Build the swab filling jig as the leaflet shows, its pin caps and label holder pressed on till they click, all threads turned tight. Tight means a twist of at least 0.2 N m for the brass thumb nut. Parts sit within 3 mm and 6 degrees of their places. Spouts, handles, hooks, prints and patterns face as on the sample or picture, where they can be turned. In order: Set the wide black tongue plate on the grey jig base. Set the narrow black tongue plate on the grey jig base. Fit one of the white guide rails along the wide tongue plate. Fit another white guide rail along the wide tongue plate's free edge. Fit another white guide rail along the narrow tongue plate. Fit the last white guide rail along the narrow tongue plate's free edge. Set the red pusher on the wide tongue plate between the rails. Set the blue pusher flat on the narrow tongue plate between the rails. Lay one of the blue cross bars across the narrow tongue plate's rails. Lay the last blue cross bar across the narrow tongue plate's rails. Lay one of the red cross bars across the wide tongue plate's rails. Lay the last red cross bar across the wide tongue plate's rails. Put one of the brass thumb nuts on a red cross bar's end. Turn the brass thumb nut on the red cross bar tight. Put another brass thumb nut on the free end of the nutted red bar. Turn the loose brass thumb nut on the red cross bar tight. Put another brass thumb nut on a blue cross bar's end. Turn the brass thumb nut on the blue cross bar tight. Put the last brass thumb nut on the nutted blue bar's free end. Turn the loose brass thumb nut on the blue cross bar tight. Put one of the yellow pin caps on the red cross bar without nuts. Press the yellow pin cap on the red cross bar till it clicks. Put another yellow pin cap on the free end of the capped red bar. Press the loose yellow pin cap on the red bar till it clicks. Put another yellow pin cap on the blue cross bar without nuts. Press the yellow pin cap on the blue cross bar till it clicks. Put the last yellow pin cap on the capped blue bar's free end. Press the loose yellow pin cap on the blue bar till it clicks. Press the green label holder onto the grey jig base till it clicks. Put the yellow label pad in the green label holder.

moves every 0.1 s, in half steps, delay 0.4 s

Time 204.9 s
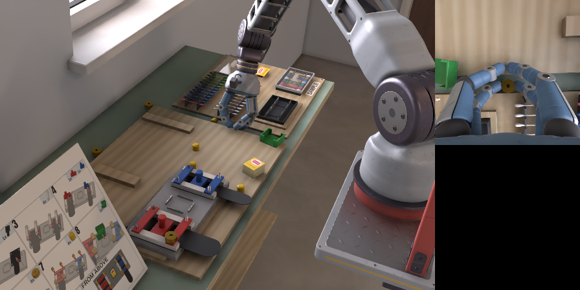C534 R523722596485593466409500542005t518487645i518508644m482519646r482482646e556590563

Ri500493497r500517493
Rt500498501i500502501m500492497r500508497
Rt500493503i500509504m500498500r500502500
hold
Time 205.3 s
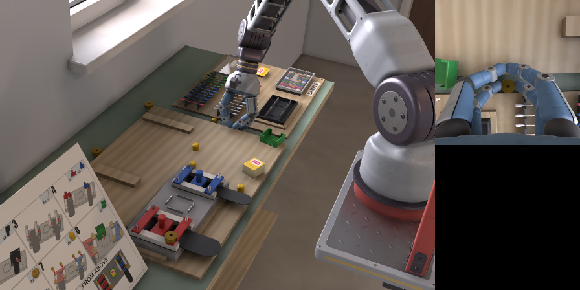C534 R523722596485593466409500542000t518491643i518504641m482518646r482483646e556590563

R500496500t500499501i500502501m500494498r500506498
R501478498t500507497i500491496m500486494r500514494
R499456494502496501500t500510495i500486493m500482492r500518492
R492442474505478504500t500507497i500489495m500482493
R484440448509458504500t500501500i500497499m500487496r500513496
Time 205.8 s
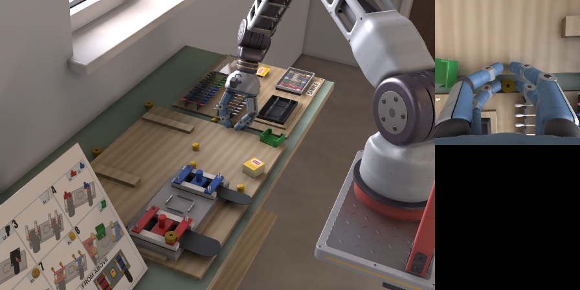C534 R523722596485593466409500542009t518486645i518511645m482519646r482482646e556590562

R475446416515434506500t500494502i500507503m500497499r500503499
R469454394520414507500t500494502i500508503m500498500r500502500
R466466382518404506500t500497501i500504502m500495499r500505499
R465474381516402505500t500505498i500494497m500487495r500513495
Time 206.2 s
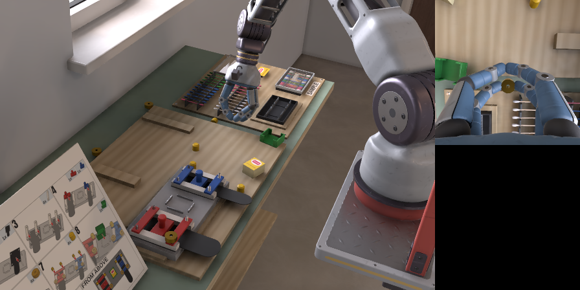C534 R522713593486593467405498532000t518491643i518503642m482518645r482483645e556583559

R466480382513402502500t500510496i500487494m500482493r500518493
R466482382512400501500
R466488382511400498500t500504498i500494497r500517493
R466490379510402497500t500498501i500503501m500492497r500508497
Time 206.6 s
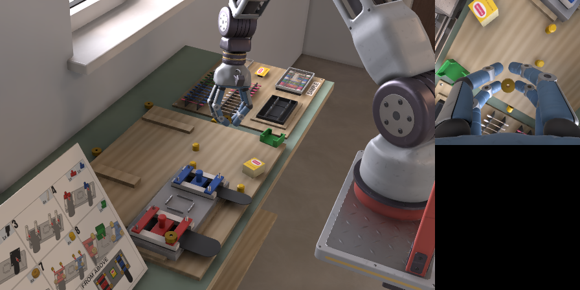C534 R516705571500597475404493472007t518486645i518509644m482519646r482482646e548568544

R467492380508402496500t500494503i500508504m500498500r500502500
R466494382508402493500t500494502i500508503
R466498382507402490500t500501500i500499500m500491497r500509497
R467500380506402489500t500508496i500489494m500483493r500517493
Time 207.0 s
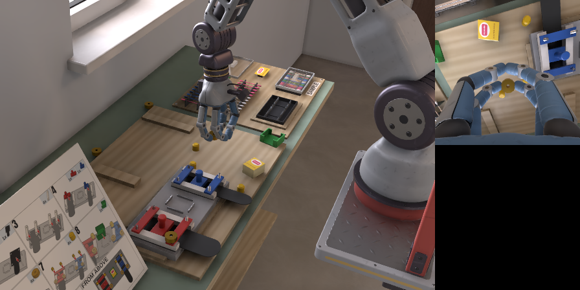C534 R509702547513599489446498416000t518491643i518503642m482518646r482483646e539559525

R469502382507402488500t500509496i500487494m500482492r500518492
R469504382506402485500i500492496m500482493r500517493
R471508386508406483500t500501499i500498499m500487495r500513495
R472512394506414485500t500495502i500508503m500497499r500503499
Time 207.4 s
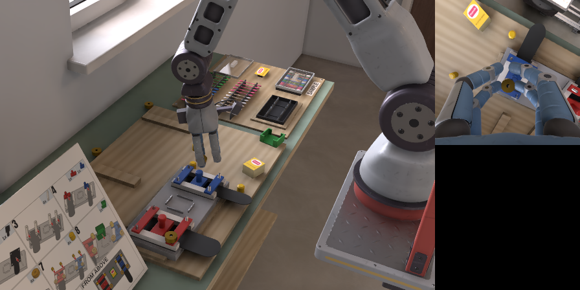C534 R502701523520598507514504401004t518488645i518508644m482519646r482483646e529554504

R478518416505432486500t500493503i500509504m500498500r500502500
R484520441504452491500t500497501i500504502m500495498r500505498
R491514468502474494500t500505498i500493497m500487495r500513495
Rt500510496i500487494m500482493r500518493
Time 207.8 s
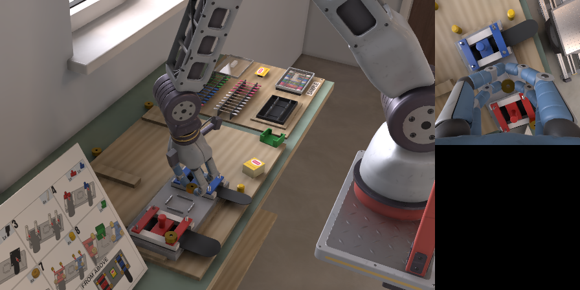C534 R496702499519595526574504433000t518491643i518504642m482518645r482483646e522555482

hold
R502500501
Rt500498501i500502501m500492498r500508497
Rt500494503i500508504m500498500r500501500
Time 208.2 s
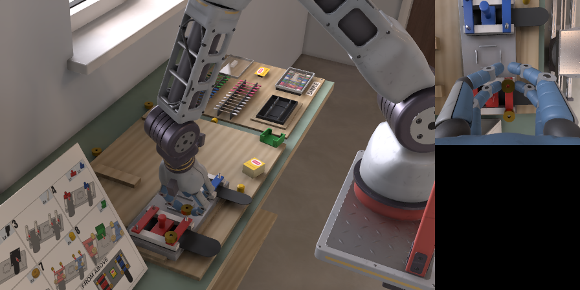C534 R493705489516593534591500459000t518489644i518506643m482518645r482483646e518559469

R502502501t500494502i500508503
R502506501t500499500i500502501m500493498r500506498
R502508501t500506497i500492496m500486495r500514495
R500510500t500510496i500487494m500482493r500518493
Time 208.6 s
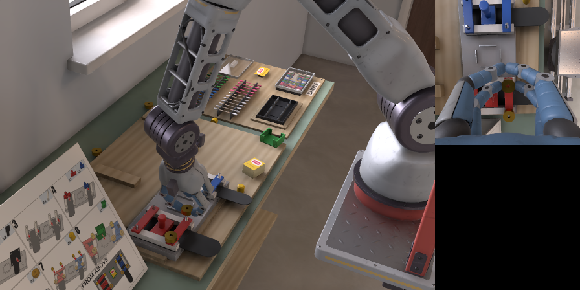C534 R493705489516593534591500459000t518490644i518505642m482519646r482483646e518559469

R500510500t500507497
R500510500r500517493
R500508500t500497502i500503502m500493498r500507498
R500508500t500493502i500509503m500498499r500502499
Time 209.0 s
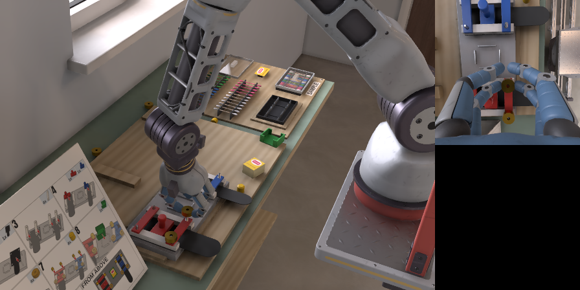C534 R493706489516593534591500458000t518490643i518505643m482518646r482483646e518559469

R500506500t500494502
Rt500499500i500502500m500494498r500506498
Rt500507497i500491496m500486495r500514495
Rt500510496i500486494m500482493r500518493
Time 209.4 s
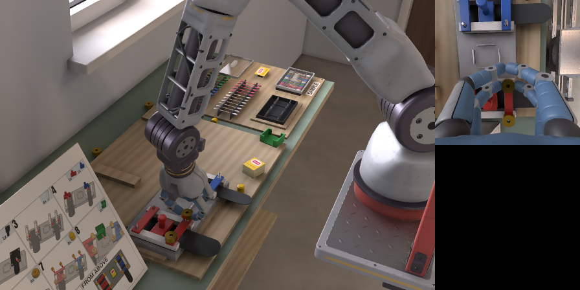C534 R493708489516593534591500458000t518490644i518505643m482518646r482483646e516561469

hold
Rt500502500i500496499m500486495r500514495
Rt500499500i500499500m500489496r500512496
Rt500492502i500510503m500497499r500503499
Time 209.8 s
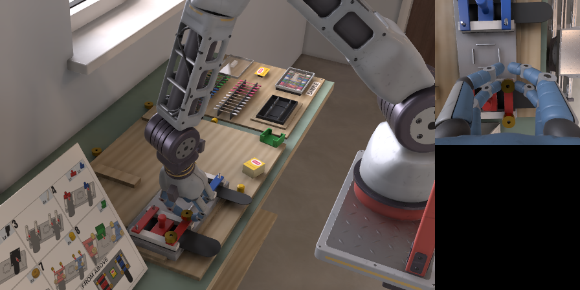C534 R493709489516593534591500458000t518490643i518506642m482518645r482483646e516561469

Rt500483503i500521505m500508501r500492501
Rt500481503i500525504m500512501r500488501
Rm500512501r500487501
Rm500507500r500492500
Rr500497500
hold
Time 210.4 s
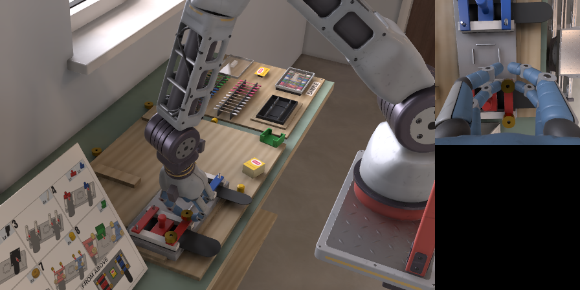C534 R493709489516593534591500458013t518483645i518512644m482519646r482481646e516561469

hold
hold
hold
hold
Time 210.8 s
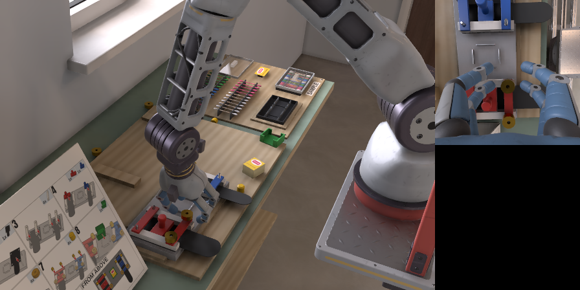C534 R493709489516593534591500458044t518470647i518530646m482530646r482470647e516561469

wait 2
R500488500498504503500
R498476499495508506500t500502500i500499500m500499500r500502500
R498478496488518513500t500506500i500495500m500496500r500505500
R498488493477528520500t500509500i500492500m500492500r500508500
R499496492469536524500t500510500i500489500m500490500r500510500
R497498490466538522500t500506500i500495500m500490500r500505500
R496502492471534518500t500504500i500495500m500496500r500505500
R496502495478526513500t500501500i500499500r500501500
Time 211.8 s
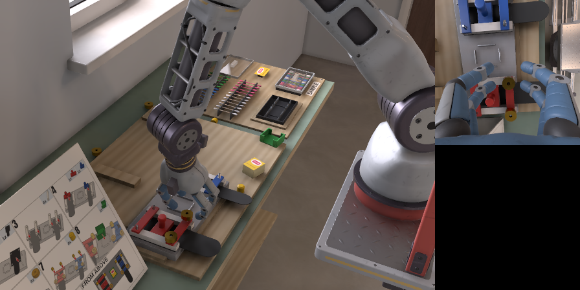C534 R493706488513595529588502453041t518472647i518529646m482529646r482471647e519558471

R498502499487516508500t500505498i500494498m500496498r500506498
Rt500501500i500499500m500499500r500501500
Rt500502500i500498500m500499500r500502500
Rt500505498i500492498m500492498r500508498
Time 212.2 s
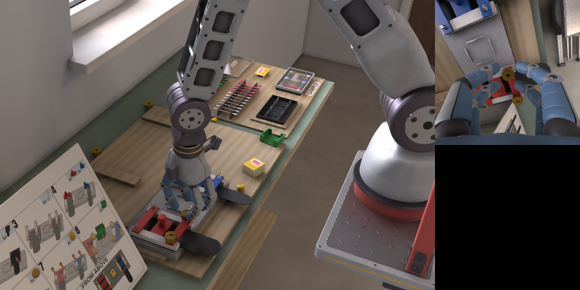C534 R492705486503600506573502432023t518482647i518520646m482519646r482480647e523554479

R498502499t500499501i500500501m500500501r500500501
R500506497t500497501m500501501r500499501
R500510497t500498501i500502501m500502501r500498501
R501516498t500502499i500497499m500498499r500502499
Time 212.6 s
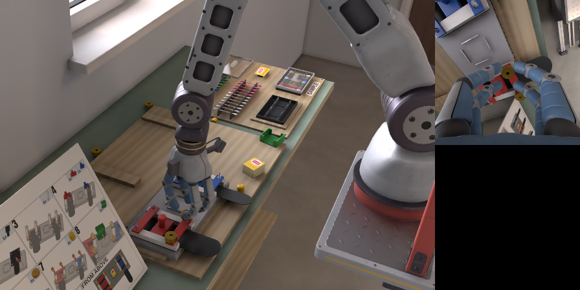C534 R492706486499600500568500427017t518484646i518517646m482518646r482482646e524553481

R500520500t500508497i500489496m500490497r500510496
R500518500t501500500i500499500m500501500r500500501
R500514500t500505499i500493498m500494498r500507498
R500510500t500496502i500505502m500504502r500496502
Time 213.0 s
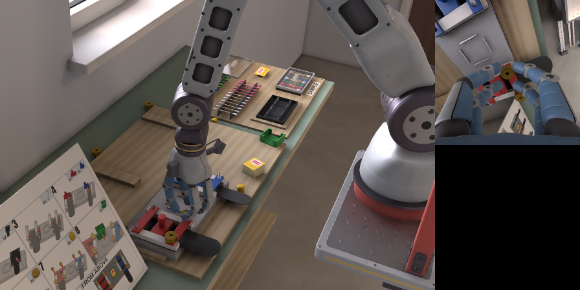C534 R492707485500600500568500427016t518484647i518516647m482516646r482484646e523554481

Rt500497501
hold
Rt500501500i500500501m500500501r500500501
Rt500505500i500496500m500496500r500504500
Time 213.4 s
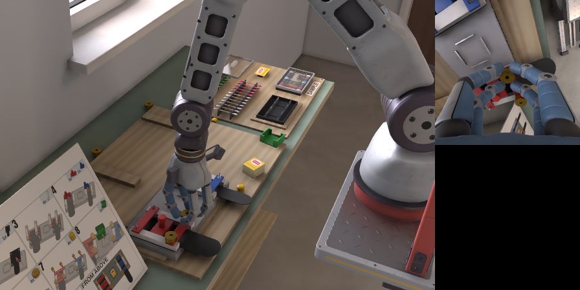C534 R492710485500600500568500427007t519488645i518511645m482512645r482488645e520557481

Rm500495500r500505500
Rt500504500i500495500m500495500r500505500
Rt500505500i500496500m500495500r500505500
Ri500496500m500495500r500505500
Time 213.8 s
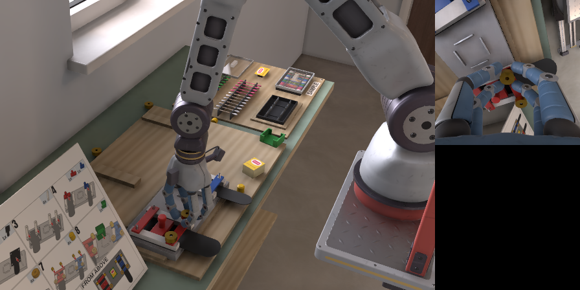C534 R492711485500600500568500427013t518485646i518514646m482515647r482486647e520557482

Rt500505500i500495500m500495500r500504500
Rt500512494i500482491m500482491r500518491
Rt500524485i500465477m500465476r500535476
Rt500526483i500463474m500463474r500538473
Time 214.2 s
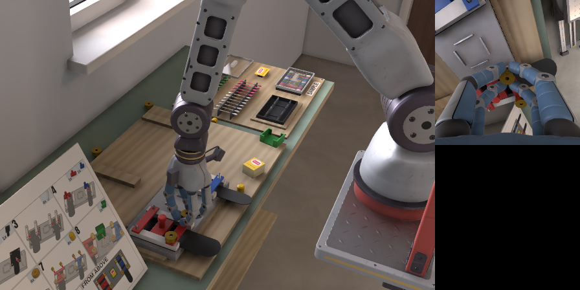C534 R492711485500600500568500427001t518491646i518509647m482509647r482492647e520557482

Rt500528480i500461469m500461469r500540468
R500498500500506500500t500529480i500460468m500461468r500541467
R500498500500544500500t499524485i500466476m500466476r500536475
R500498500500588500500t499519489i500472482m500473483r500529481
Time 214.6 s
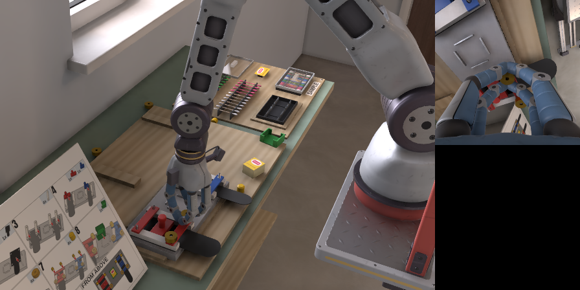C534 R492711485500600500568500427000t519496645i518503645m482503645r482496646e520557482

R500500500498612499500t499516491i500476486m500477486r500526485
R500500500498616499500t499514493i500479488m500480489r500522487
R500500500500616500500t499515492r500523487
R502500501500614500500m500479488r500524486
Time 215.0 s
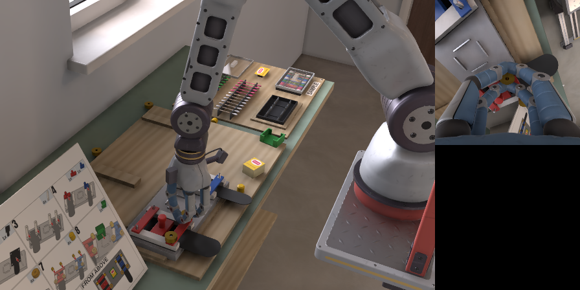C534 R492711485500600500552500414000t519497645i518503645m482503645r482496646e520557482

R502500501500616500500t500516491i500478487
R502500501500616500500t500513493i500481490m500482490r500520489
R500500500500616500500t500513493i500481489r500521488
R502500501500616500500i500480489m500480489
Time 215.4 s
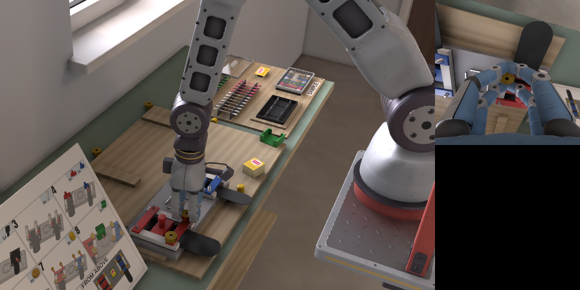C534 R492711485500600500473500404000t519496646i518504646m482503645r482496646e520557481

R500500500500616500500i500481489m500481489
R501500498500616500500i500482490m500480490
R500500500499616502500m500480490r500520489
R500500500499616502500
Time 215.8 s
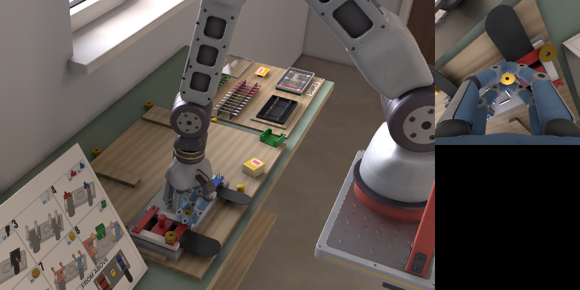C534 R492711485500600500411500454000t519496646i518504646m482504646r482496646e520557482

R500500500500616500500
R500500500500616500500
R500500500500616500500t499513493
R500500500499616502500m500480489
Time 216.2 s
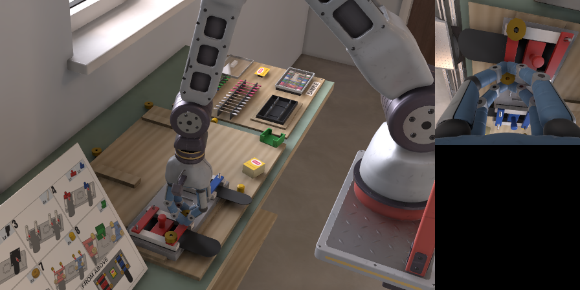C534 R492711485500600500406500534000t519496646i518503645m482505646r482495647e520557482

R501500498500616500500
R501500498500616500500
R500500500500616500500
R500500500499616502500
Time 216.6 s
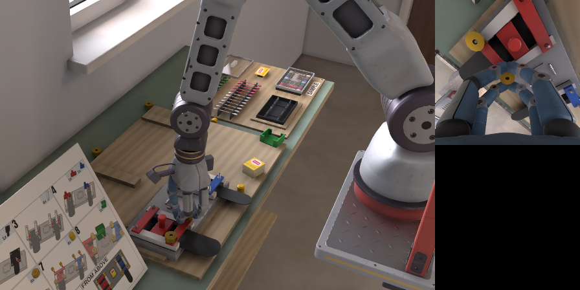C534 R492711485500600500461500592000t519494646i518504646m482505646r482495647e520557482

R500500500500616500500
R500500500500616500500i500482490m500481490r500520489
R500500500500616500500t500509495i500488493m500487493r500514492
R500500500500608500500t500500498i500500498m500499498r500501497
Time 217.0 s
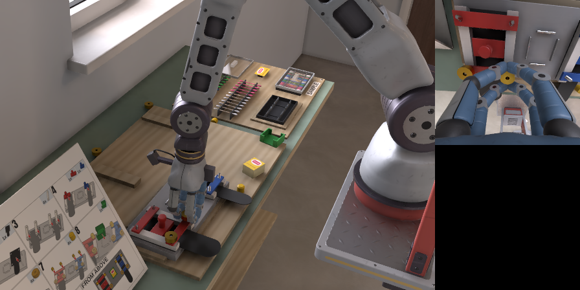C534 R492711485500600500541500591000t519494646i518504646m482505646r482495647e520557481

R500500500500570500500t500494500i500508501m500507500r500493500
R500500500500528500500t499494500i500509501m500508500r500492500
Rm500506501
Ri500505501
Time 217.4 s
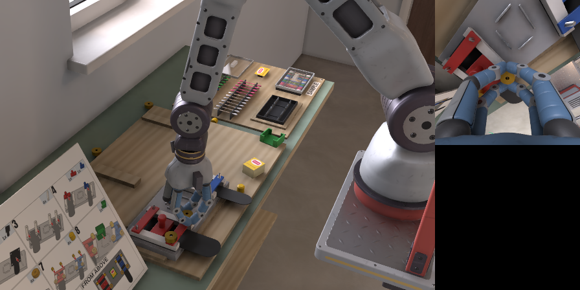C534 R492711485500600500595500532000t519493646i518504646m482506646r482495647e520557482

R500500500500492500500i500502500
R500498500500450500500
R500494500500404500500
R500494500500380500500
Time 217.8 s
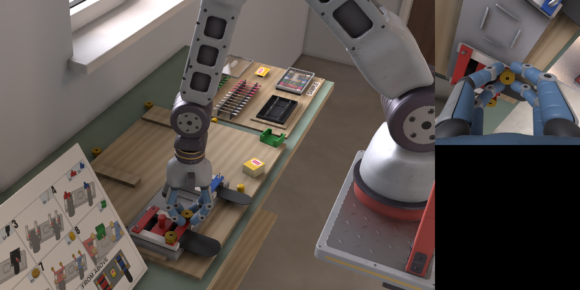C534 R492711485500600500599500512009t518487646i518513646m482513646r482487646e520557482

R500494500500374500500
R500496500500374500500
R500498500500374500500i500499500
R500502500500374500500
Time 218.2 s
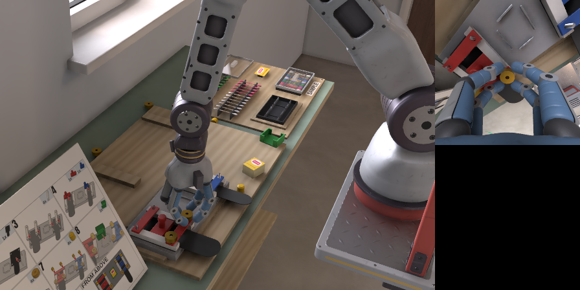C534 R492710485500600500585500553011t518487646i518514646m482513647r482486646e520557481

R500502500500374500500
R500500500500374500500
R500500500500374500500
R500500500500374500500
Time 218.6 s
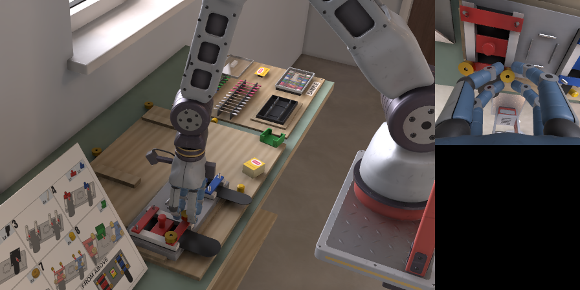C534 R492709485500600500512500599010t518487646i518514646m482513647r482486646e521556481

R500500500500374500500
R500500500500374500500
R500500500500374500500
R500500500500374500500
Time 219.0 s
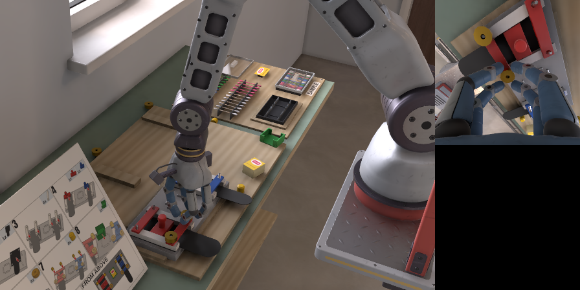C534 R492710485500600500430500571010t518487646i518513646m482513647r482486646e521556482

R500500500500374500500
R500500500500374500500
R500500500500374500500
R500500500502374501500
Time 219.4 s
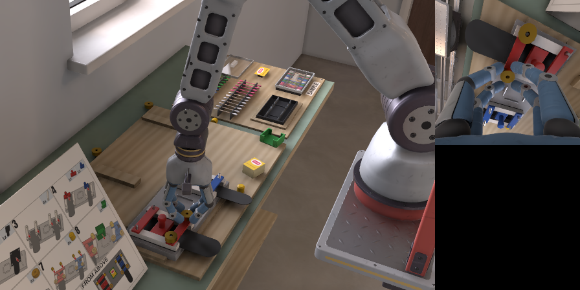C534 R492710485500600500401500490010t518487646i518513646m482513647r482486646e521556482

R500500500502374501500
R500500500500372500500
R500500500501374498500t500501500i500499500m500498500r500501500
R500502500500374500500t500504500i500496500m500495500r500505500
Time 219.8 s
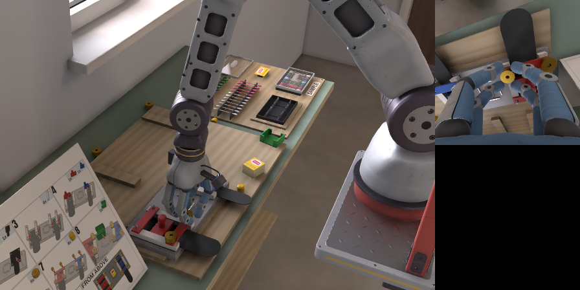C534 R492710485500600500446500416010t518487646i518513646m482513647r482486646e521556482

R500504500500374500500
R500506500500374500500t500504500i500496500m500495500r500505500
R500506500502382501500t500504500i500496500m500495500r500505500
R500504500500424500500t500504500i500496500m500495500r500505500
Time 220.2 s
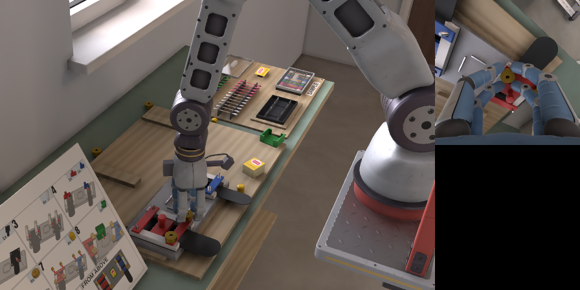C534 R492710485500600500532500405009t518488646i518513646m482512647r482487646e521556482

R500502500500468500500t500498500i500496500
R500500500t500503499i500495498m500494497r500506497
Rt500508497i500489495m500487494r500512494
R500500500500510500500t500508497i500492496m500489495r500511495
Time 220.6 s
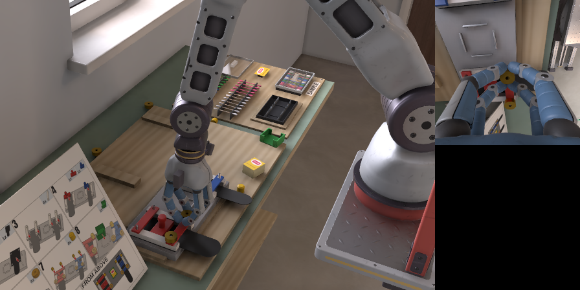C534 R492711485500600500592500461000t518493646i518508646m482507647r482492647e520557482

R500500500500548500500t500507497i500491496m500489495r500511495
R500500500500588500500t500508496i500489495m500487494r500513494
R500500500500612500500t500509496i500487494m500485493r500514493
R500500500500616500500
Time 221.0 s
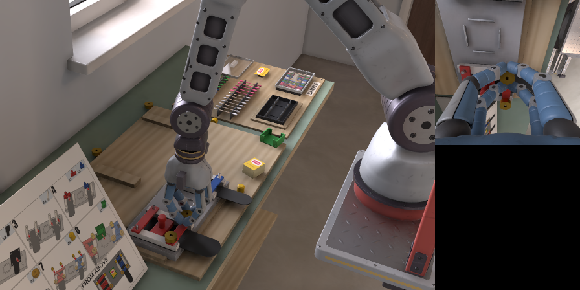C534 R492711485500600500594500466000t518494646i518506646m482506647r482494647e520557482

R500500500500618500500t500511495i500486493m500483492r500516492
R500500500500618500500t500512494i500484492m500481490r500518491
R500500500500618500500t500513493i500482490m500480489r500520489
R500498500500618500500
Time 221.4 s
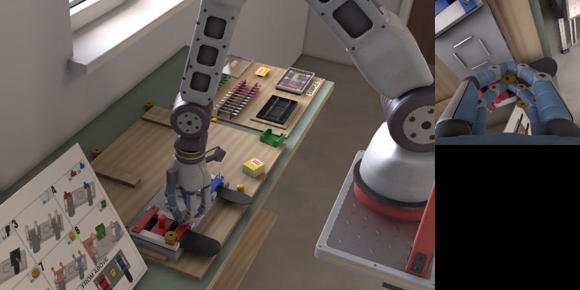C534 R492711485500600500557500418000t518494646i518505646m482506647r482494646e520557482

R500498500499618502500
R500500500499618502500
R500500500498618499500
R500500500498618499500
